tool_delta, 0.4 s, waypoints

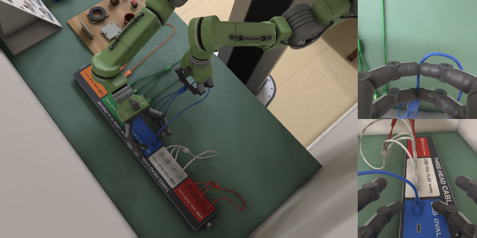R -18 915 280, 55 42 -72, -79 1 -61, 87, tips 19 -46 147, 18 57 147, -18 28 147, -18 -28 146. L 98 883 457, -2 100 -2, 69 0 -72, 0, tips 18 8 131, 18 -5 132, -18 -7 132, -18 7 132. Base. Camera 980, 6 93 36, 100 -6 0

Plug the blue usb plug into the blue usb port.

R500499435500500500500t500500499i500500499m500500500r500500500 L447510445501487510500t500493496i500511493m500511493r500489493 B500500500
